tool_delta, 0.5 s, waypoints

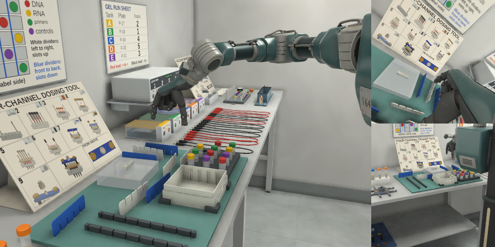R -56 258 930, -7 100 3, -90 -7 43, 64, tips 15 -7 124, 16 100 125, 6 43 74, -10 40 66, -21 39 60. Camera 439, 0 28 96, 100 2 0

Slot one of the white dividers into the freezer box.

R500497544500500500464t500526500i500475500m500500500r500499501l500500501
